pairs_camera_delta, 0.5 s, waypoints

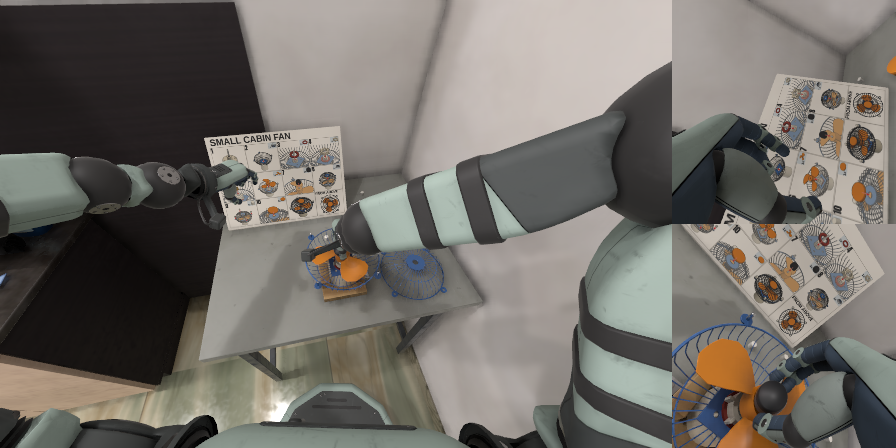R 11 59 537, 0 67 74, -13 -74 67, 29, tips 11 17 104, 20 58 105, 5 59 105, -8 36 47. L -214 -79 536, -1 30 96, -52 81 -26, 31, tips 13 -9 104, 13 -69 105, 5 -37 62, -8 -34 56. Base. Camera 601, 0 -66 -75

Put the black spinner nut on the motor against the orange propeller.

R: position x=+2 y=-1 z=+0 rotation rx=-0.1 ry=-7.7 rz=-8.9 grip=+2 thumb thumb_x=+1 thumb_y=+0 thumb_z=+0 index index_x=+0 index_y=+3 index_z=+0 middle middle_x=+0 middle_y=+0 middle_z=+0 ring ring_x=+0 ring_y=-2 ring_z=+7 | L: position x=-1 y=+0 z=+0 grip=+1 thumb thumb_x=-1 thumb_y=+1 thumb_z=+0 middle middle_x=+0 middle_y=+0 middle_z=+0 ring ring_x=+0 ring_y=+0 ring_z=+0 | base forward=+0 left=+0 turn_left=+0.0
